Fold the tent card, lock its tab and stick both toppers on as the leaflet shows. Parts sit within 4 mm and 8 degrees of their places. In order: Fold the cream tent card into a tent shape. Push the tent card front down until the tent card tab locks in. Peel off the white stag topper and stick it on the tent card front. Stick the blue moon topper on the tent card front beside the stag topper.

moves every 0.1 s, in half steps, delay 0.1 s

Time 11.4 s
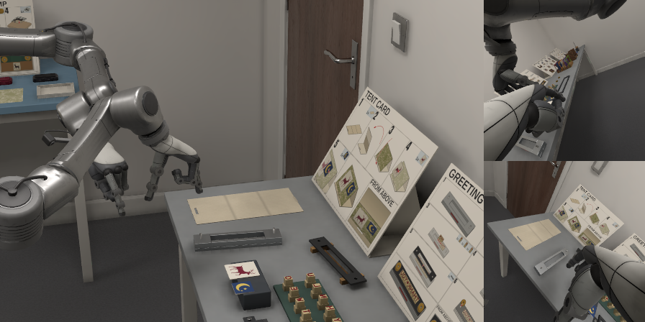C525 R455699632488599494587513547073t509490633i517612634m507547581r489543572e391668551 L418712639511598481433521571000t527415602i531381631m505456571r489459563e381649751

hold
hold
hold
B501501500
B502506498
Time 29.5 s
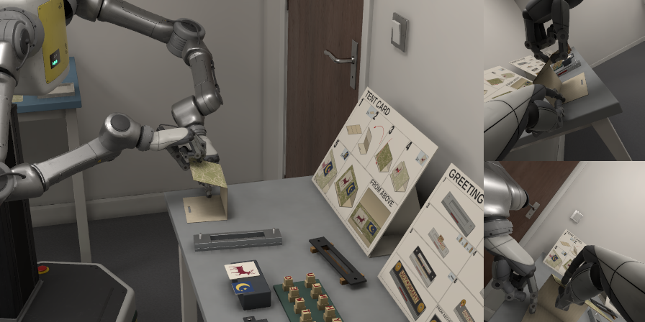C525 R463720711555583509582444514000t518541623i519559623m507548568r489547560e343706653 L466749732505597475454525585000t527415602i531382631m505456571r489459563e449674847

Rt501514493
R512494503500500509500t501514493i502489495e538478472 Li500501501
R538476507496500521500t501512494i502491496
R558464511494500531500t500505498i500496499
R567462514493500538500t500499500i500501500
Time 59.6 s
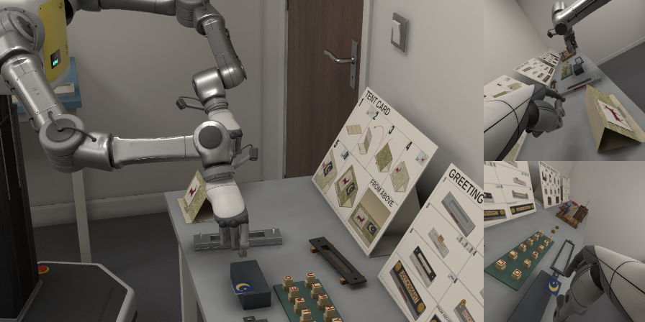C525 R491719598503600503522502402023t515524622i517578624m507547580r489543571e398675649 L481724717504598480453520586000t527415602i531382631m505456571r489459563e456643827

R500566491496500500500 L494492492500498500500
R498566501 L494492492
R498544505 L496494495
R499518507
hold
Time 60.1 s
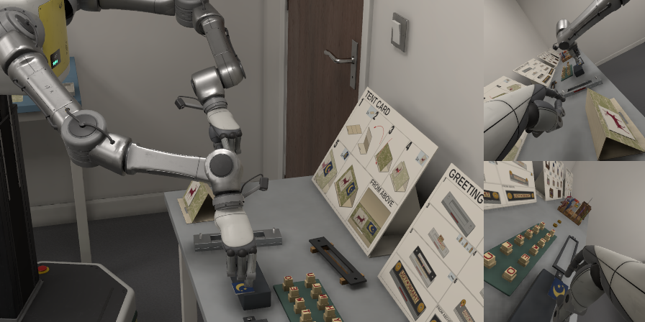C525 R493732594500600501522501402023t515524622i517578624m507547580r489543571e405677655 L481723714504598480452520586000t527415602i531382631m505456571r489459563e456643825

hold
hold
hold
R495496504
hold
hold
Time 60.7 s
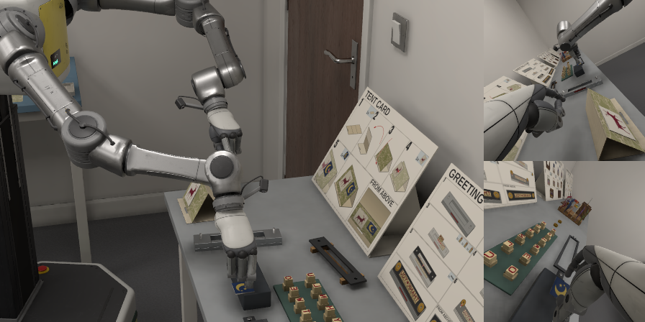C525 R493733594501600500522500402023t515524622i517578624m507547580r489543571e404678655 L481723715504598480452520586000t527415602i531382631m505456571r489459563e456642825

hold
R497502503
R497508503502500499500
R497512503
R497510503
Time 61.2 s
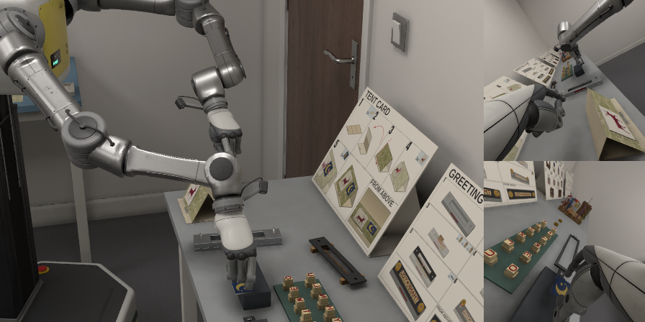C525 R493734594501600501522501402023t515524622i517578624m507547580r489543571e404678656 L481723715504598480452520586000t527415602i531382631m505456571r489459563e456643825

R495510504
R495508504
hold
hold
R497502503
R497504503t500502500i500498500
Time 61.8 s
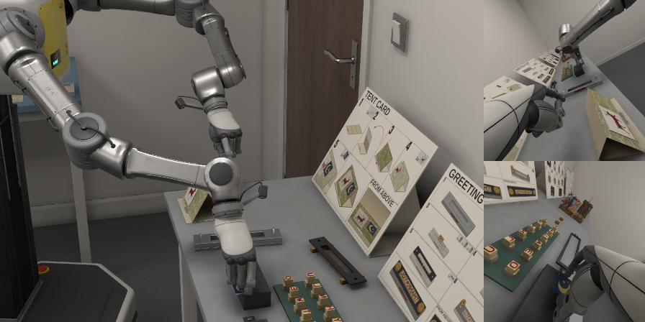C525 R493737594501600501522501402023t515524622i517578623m507547580r489543571e405679656 L481723715504598480452520586000t527415602i531382631m505456571r489459563e456642825

R498506505t501505500i501495501
Rt501508500i501492501
Rt501510500i501489501
Rt500501499i500498499
Rt500504498i501495498m500500497r500501498
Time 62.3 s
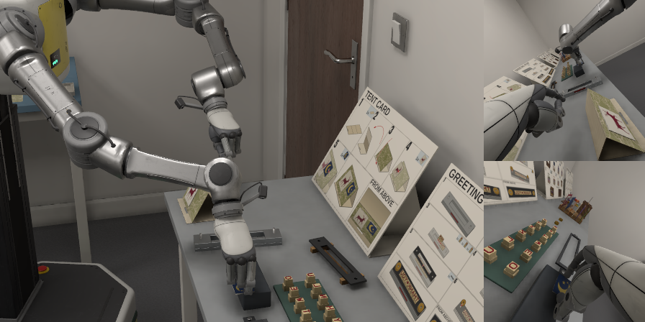C525 R493736594501600500522500402018t516528623i517576625m507547580r489543571e405679657 L481723715504598480452520586000t527415602i531382631m505456571r489459563e455643825

Rt500504498r500500497
Rt500505499i501494499m500500496r500500497
Rm500500497r500500497
Rm500500497r500500497
Rm500500497r500500497
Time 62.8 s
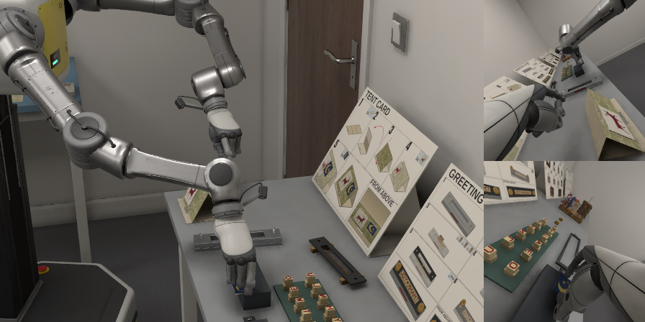C525 R493737594501600500521500402018t516528622i517576623m507547576r489544567e405679657 L481723715504598480452520586000t527415602i531382631m505456571r489459563e455643825

hold
Rm500500497r500501497
Rt500506499i501493499m500500497
Rt501510498i502489498r500501498
R498504505t501511497i502488497m500501498r500501498
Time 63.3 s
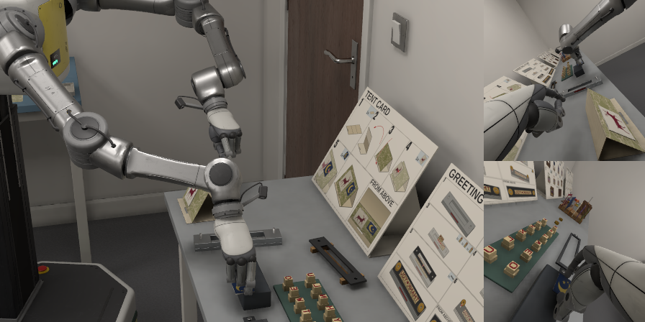C525 R493737594501600500522500402018t516528622i517576623m507547571r489545563e405679657 L481723715504598480452520586000t527415602i531382631m505456571r489459563e456643825

R498500505t501511497m500501498
R498496505t501511497m500501498r500501499
R498488505t501511497r500501499
R495480504t501511497
R495472504
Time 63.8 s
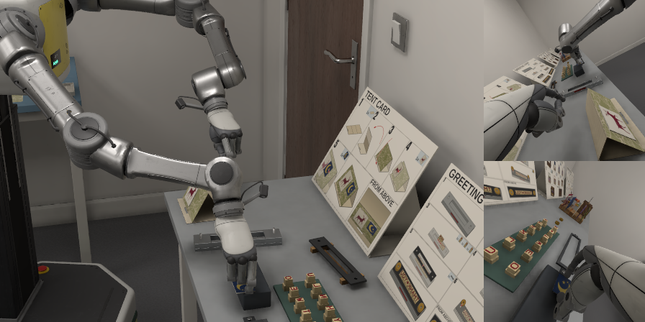C525 R493736594501600501522501402018t516528622i517576624m507549568r489546561e405679657 L481723715504598480452520586000t527415602i531382631m505456571r489459563e455643825

R495470502
R497468503e504484494
R496470502
R497478503
hold
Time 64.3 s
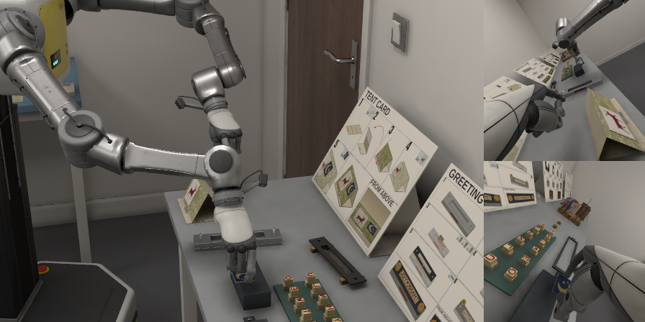C525 R493729595501600501522501402018t516528622i517576624m507549568r489546560e403676654 L481723715504598480452520586000t527415602i531382631m505456571r489459563e456643825

hold
hold
R480488538503500488500e456538489 L495504502499500498500
R460478573506500475500e405566475 L495508502
R444470589508500468500 L492510501501500497500
R444470591509500465500 L491512500
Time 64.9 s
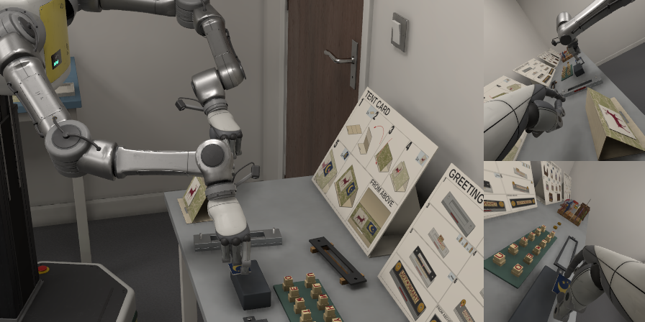C525 R490727602509600503522501402018t516528622i517576624m507549568r489546560e393683650 L481724715505598480453520586000t527415602i531382631m505456571r489459563e455643825

R447478596509500467500 L494516501
R448486598509500467500 L498518501
R448492598511498466500 L500516500
R445496597511498466500e412558524 L497516499
R445498597511500466500e416558533 L496514500
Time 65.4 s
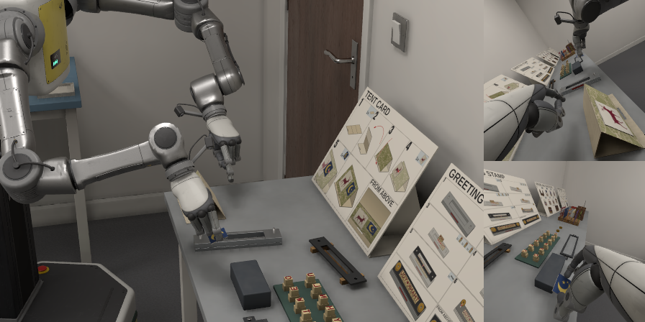C525 R478722625538592509522500402018t516528622i517576624m507549568r489546560e366699649 L481728714505598480453520586000t527415602i531382631m505456571r489459563e455646823

R446500599509500467500e419560543 L496514500
R448500598509498467500e422560555 L496514500
R448500598509498465500e421560564 L496516500
R448500598510500465500e423558572 L496516502
R448500600510500465500e423556583 L496516502
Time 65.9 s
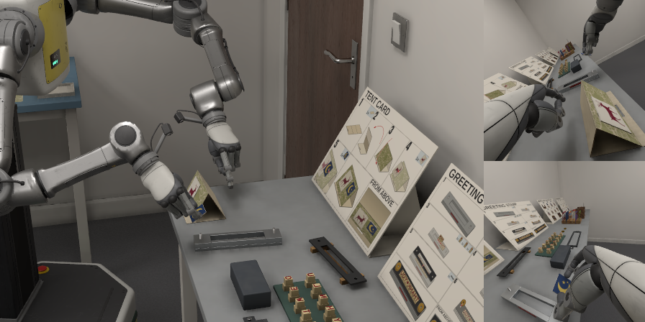C525 R465721650563576515523501403018t516528622i517576624m507549568r489546560e345713661 L480732713505598480453520586000t527415602i531382631m505456571r489459563e454649822

R448498600509498465500e424550594 L497514499
R448496600509498465500e423546602 L496514500
R449494597510498465500e423542611 L496514500
R453496596509500465500e427534621 L497514499
R473510582507500473500 L497514499
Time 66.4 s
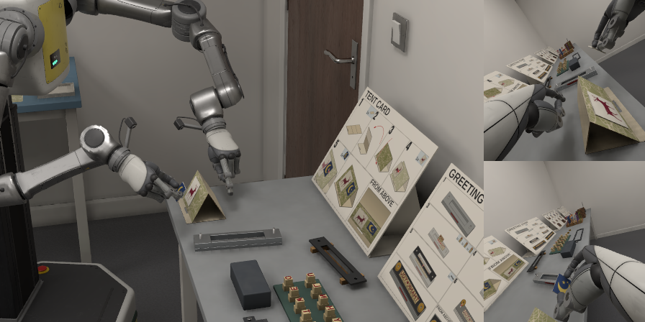C525 R453720674582553521523502403018t516528622i517576624m507549568r489546560e324726685 L480737713505598480453520586000t527415602i531382631m505456571r489459563e453652820

R499528562504498480500 L496516500
R522542538504498489500 L497516499
R532546523e521512523 L497516499
R525530511e519506498
L496502502
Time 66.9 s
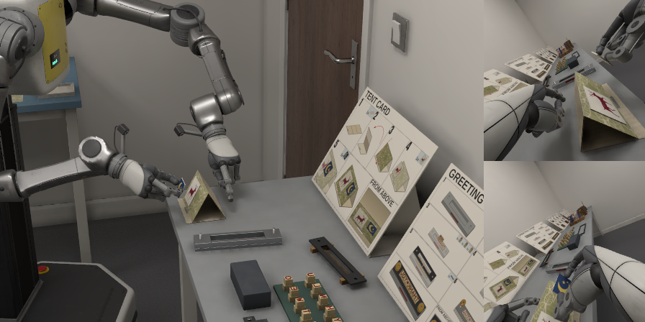C525 R455726688589539522523502403018t516528622i517576624m507549568r489546560e320731705 L480741712505598480453520586000t527415602i531382631m505456571r489459563e452656818

hold
R497498503
hold
hold
R500498500 L499498503
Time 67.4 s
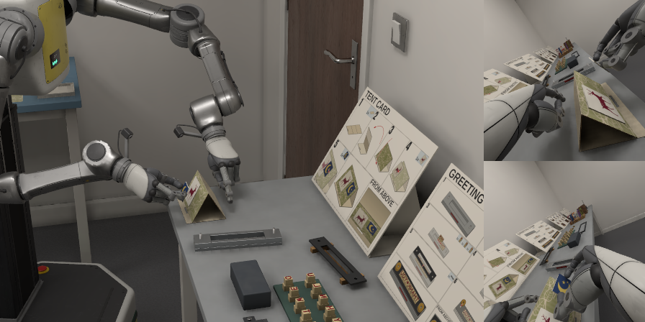C525 R456728688589539523523503403018t516528622i517576624m507549568r489546560e321731705 L480742712505598480453520586000t527415602i531382631m505456571r489459563e452656818

R500498500
hold
hold
R503500503 L488510499498498501500
R509502505 L479522496
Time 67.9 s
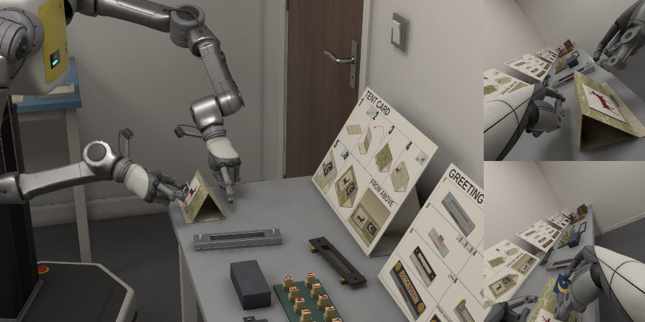C525 R456728688589539523523503403018t516528622i517576624m507549568r489546560e321731704 L480742712505598480453520586000t527415602i531382631m505456571r489459563e452656818

R511504504 L477526497
R511506504 L482520499
R511506504 L487516499
R511504504 L491514500
R511504504 L496512502
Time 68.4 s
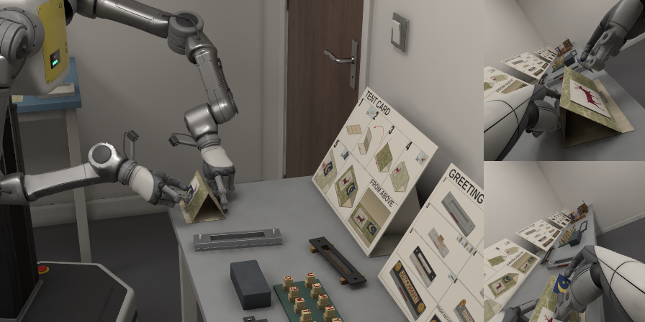C525 R459730689589539523523503403018t516528622i517576624m507549568r489546560e324732706 L476748711505598479452520585000t527415602i531382631m505456571r489459563e451661817

R509504505 L497512503
hold
R502498504
hold
Li500503501
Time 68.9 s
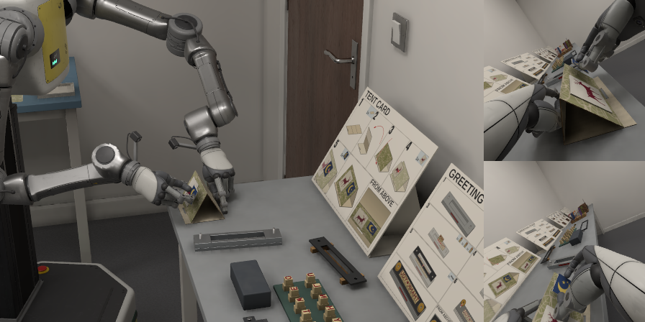C525 R461731689589539523523503403018t516528622i517576624m507549568r489546560e326733707 L476749711505597478452522585000t527415602i531380630m505456571r489459563e450663817

R500500500499498498500t503513496i502486495
R503506501t503515496i502485495
R507512501500496496500i502484494 Li499503501
R510510502e508502499
R512506503e514502496 Li499504502
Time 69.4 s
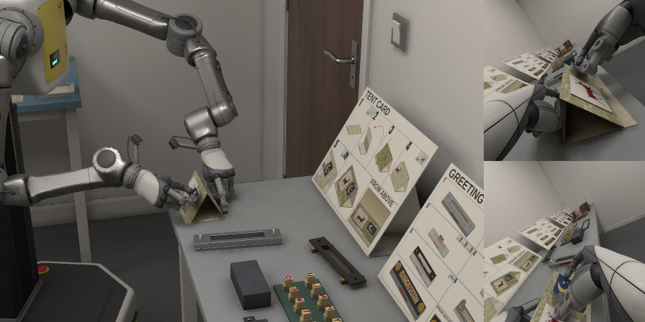C525 R462733689589537524525502403018t516528623i517576624m507549568r489546560e326733707 L476749711505597478452522585000t527415602i532380630m505456571r489459563e450663817

R515506504e518502492
R516504506e519500489
R513502505e517500490
R509502505e514502496
Re510502502 Li499505501
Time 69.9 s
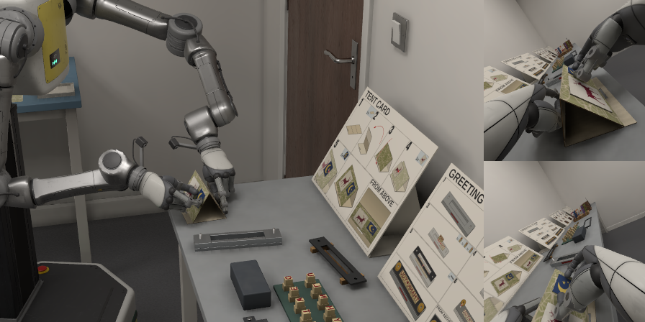C525 R466734690590537524526502403018t516528622i517576624m507549568r489546560e329733705 L477749711506597478452522585000t527415602i531380631m505456570r489459563e450663817

R506502504
Li499505502
Lt500501501
hold
Li500506502
hold
R502502504 L497498503
R499500503 L500490504t500501501i500506502
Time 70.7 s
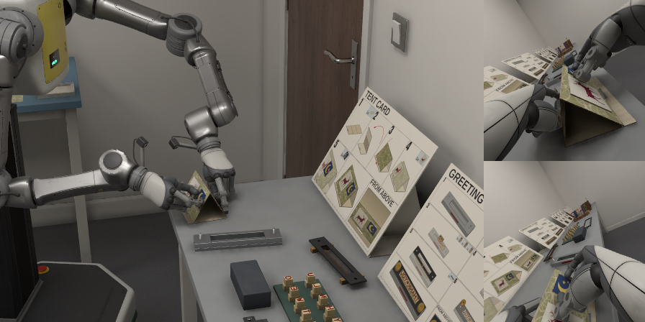C525 R466734690590537525526502403018t516528622i517576624m507549568r489546560e329733705 L477749711505597478452522585000t527415602i531381631m505456570r489459563e450663817

R495498502 L502482504
R487496499 L504476505
R479496498 L504476505i501500500
R479496496 L504478505t500499500i501496499
R486498498
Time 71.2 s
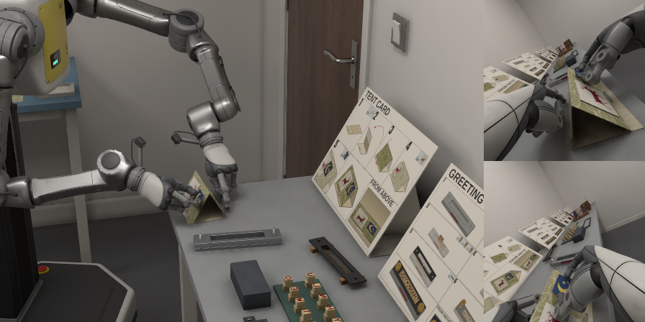C525 R464734690589537525526502403018t516528623i517576624m507549568r489546560e327733705 L478746711505598480452520585000t527415602i531386633m505457570r489459563e451659818

R494498501 L499494503i500497499
hold
hold
R494492501 L489502505500496500500
R488488499498498501500e495494478 L485504505500492500500
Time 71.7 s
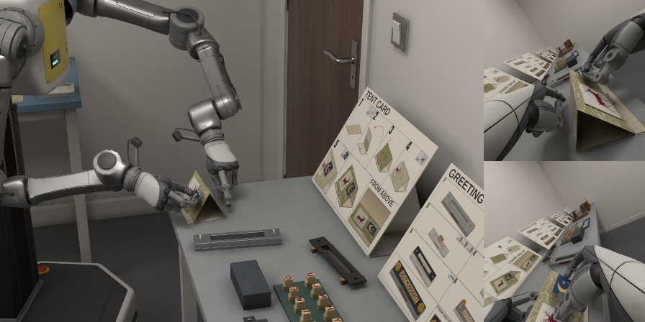C525 R462734689590537525526502403018t516528623i517576624m507549568r489546560e325732705 L479744711505598480452520585000t527414602i531382631m505456570r489459563e452658818

R486484498 L484510503
R488484497499496503500 L485516500
R493488499 L489518500
R498492501 L492516501
R502496504 L495512502
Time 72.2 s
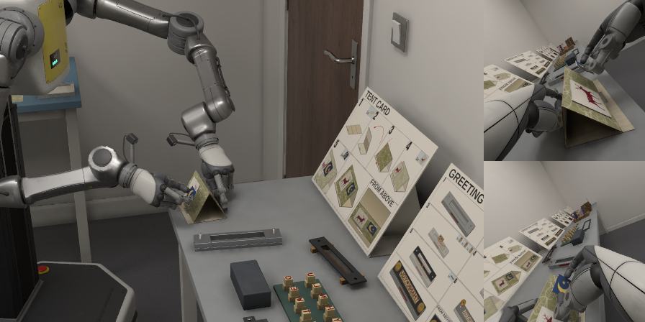C525 R460731688588539526528502404018t516528623i517576624m507549568r489546560e323731700 L476748711506598480449520584000t527414602i531382631m505456570r489459563e451662818

R506500504 L496510502
L496508502t500501500
hold
Li500502501
Li500503501
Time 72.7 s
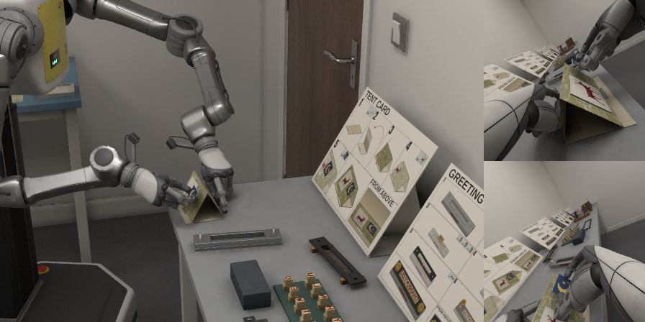C525 R461731689588539526528502404018t516528623i517576624m507549568r489546560e324731700 L476749711506598479449521583000t527415602i531380630m505456570r489459563e450664819

R499500503
R502504505500498500500
R506510508501498497500 L496504502i499503502
R510510508501498497500
R511508506 Li499504502
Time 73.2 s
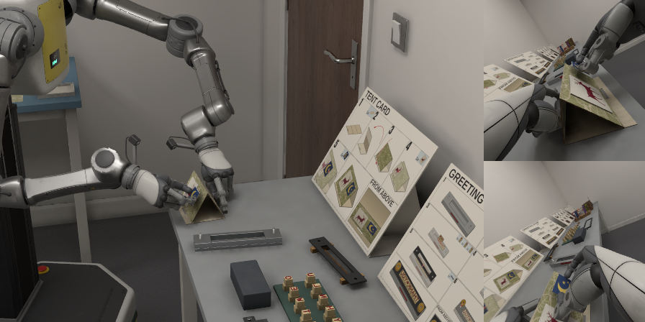C525 R462732690589538527529502404018t516528623i517576624m507549568r489546560e325731701 L476749711506597478449522583000t527415602i531380631m505456570r489459563e450664819

R516506506 Li500503501
R518506505
R516504506
R511502506 Li499504501
hold
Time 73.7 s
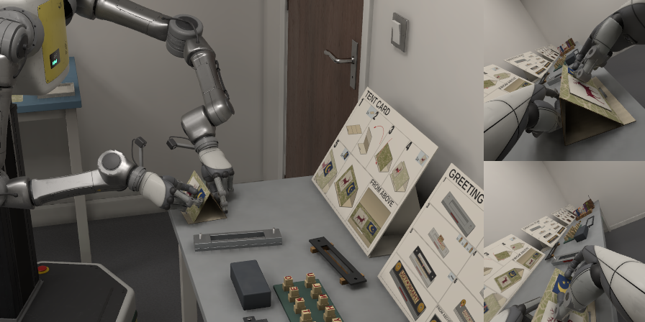C525 R466733691589537528529502404018t516528622i517576624m507549568r489546560e328732703 L476749711506597478449522583000t527415602i531380631m505456570r489459563e450664819

R506504504
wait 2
Li500505502
Lt500500501
Re505500498
R499500503 L496498502i500506502
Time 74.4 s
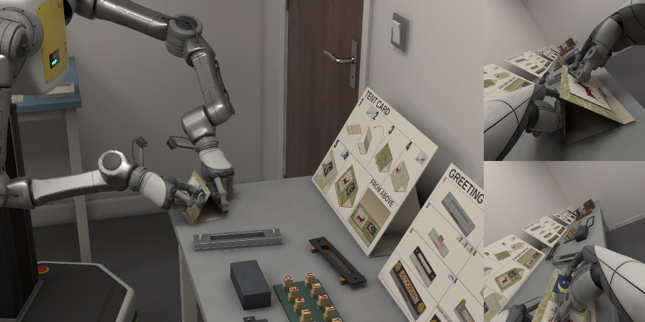C525 R466734691589538528529502404018t516528622i517576624m507549568r489546560e329732703 L476749711506597479449521583000t527415602i531380630m505456570r489459563e450664818

R496498502 L499490503
R491498500 L503482503i500506502
R484496498 L504476505i500505502
R477496497 L505476506i500500501
R479496496 L503480507i500496499
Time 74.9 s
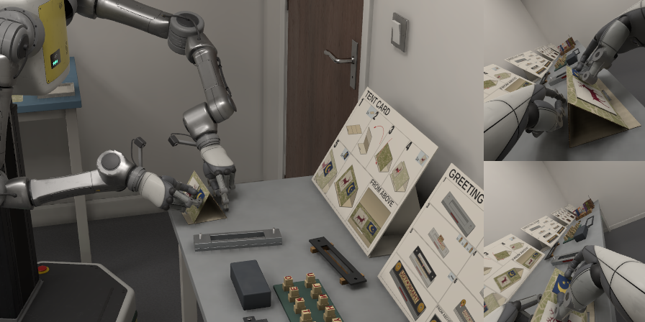C525 R464734690588538528529502404018t516528623i517576624m507549568r489546560e327732702 L477747712506598480449520583000t527415602i531386632m505456570r489459563e451661819

R486498498 L502486504
Li500497499
hold
hold
hold
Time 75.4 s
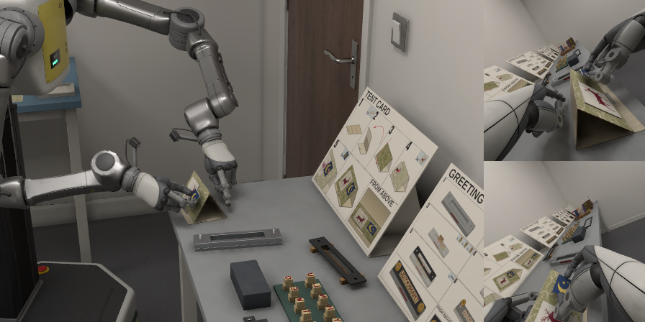C525 R462733689588538528529502404018t516528623i517576624m507549568r489546560e324731702 L478744712506598480449520584000t527415602i531381631m505456570r489459563e452659819

Le502474484
Le502448466
Le499434454
Le496442451
L497498503e492448453
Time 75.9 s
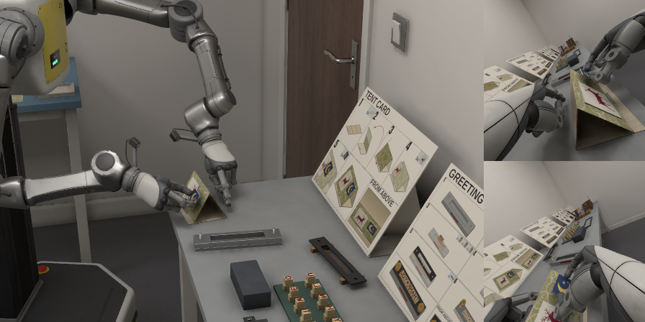C525 R462733689588538528529502404018t516528623i517576624m507549568r489546560e324731702 L478744712506598480449520584000t527415603i531381631m505456570r489459563e452651814

L500500504500502500500e489454457
R499494503500498500500 L504500505500512500500e484456446
R500492500 L511502506500522500500
R499492498498496501500 L514500507498528501500
R499492498 L512502508498528501500
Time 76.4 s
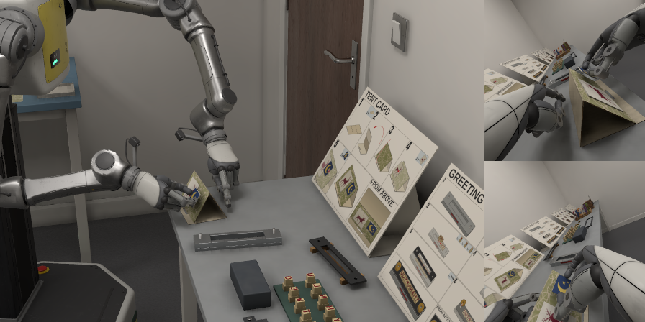C525 R462733689588538528530502405018t516528623i517576624m507549568r489546560e324731701 L480745712503598479458521588000t527415603i531381631m505456570r489459563e449639802

R498490501499496503500 L502508504
R498490501 L489516500500506500500
R498494501498498501500 L489520500e497522499
L492518501e500522504
L495514502e500518504
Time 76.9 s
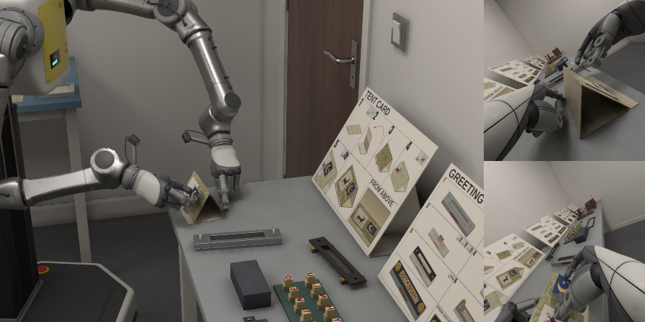C525 R462731689587539530532501405018t516528623i517576624m507549568r489546560e324730697 L480748712500598478467521592000t527415603i531381631m505456570r489459563e446639796

L496510502i500501500e497514499
Le496510495
Re504498489 Li500501500
L496506502503500501500i500502501
Li500503501
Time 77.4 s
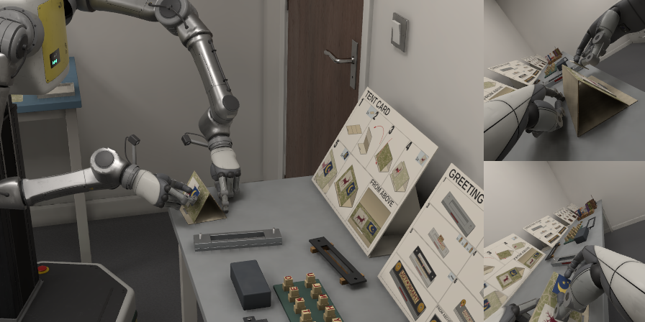C525 R462731689587539530532501405018t516528623i517576624m507549568r489546560e324730696 L480750712501597477467522592000t527415603i531379630m505456570r489459563e447642798

hold
R501498502t503517494i503483493 Li500504501
R505502502502500499500t503518494i503482493
R509504505503500497500t503519494
R511506506t503519494i503481493 Li500504502
R511506506
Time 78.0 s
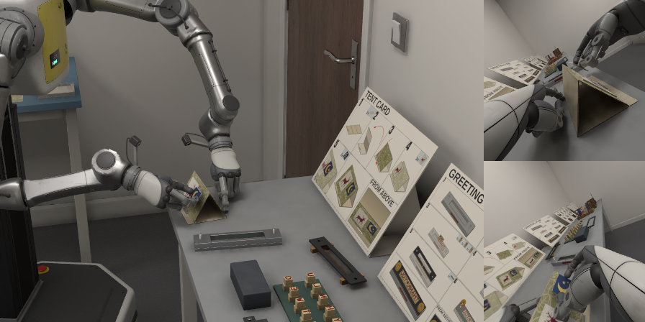C525 R463732689587538531532502405018t516528623i517576624m507549568r489546560e325730696 L480750712501597476467522592000t527415603i531380630m505456570r489459563e447643798

R514506507 Li499505502
R516504506
R513502505 Li499505502
R509504505 Li500505502
R510506507
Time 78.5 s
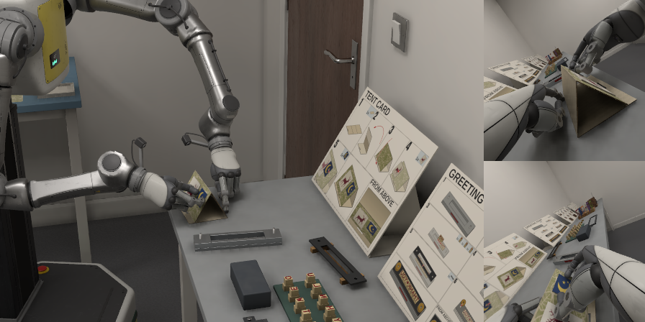C525 R466733690588537531532502405018t516528622i517576624m507549568r489546560e329731698 L480750712501597476467523592000t527415603i530380630m505456570r489459563e447643798

R511508506 Li501506502
Li502506502
hold
Li504506503
R507506506 Li504507503
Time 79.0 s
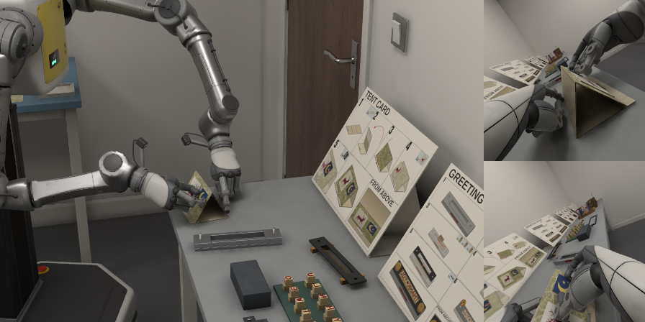C525 R467733690588537530532502405018t516528622i517576624m507549568r489546560e329732699 L480749712501597476467522592000t527415603i529380630m505456570r489459563e447643797

hold
Rt503517495i503483493 Li504506502
R505504506t502513497i502487496 L494504501i504506502
R502502504t502509498i501491497m500500502r500500502 L495498502i504506502
R496498502t502505499i501494499m500499503r500499503 L497490503
R491496500500500500500t502505499m500499504r500498504 L500484504i504505501
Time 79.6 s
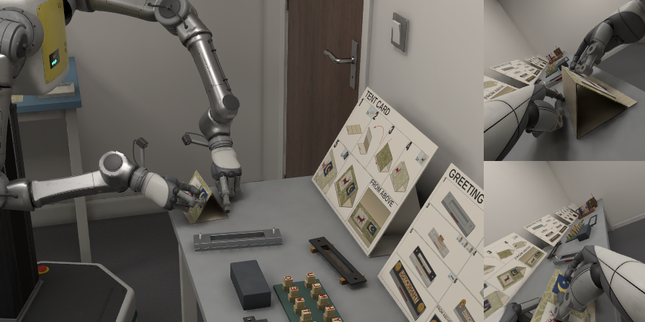C525 R467733690588538530532502405018t516528622i517576624m507549569r489546561e329732699 L480749712501597477466522591000t527415603i531381631m505456570r489459563e447642798

R487496499t502505499m500499504r500499504 L502478505
R481496497t502505499r500499503 L503476507i501502500
R479496498t502505499m500500502 L505478506i498496499
R487496499t502505499m500500502 Li497495499
R496498500t502505499r500500501
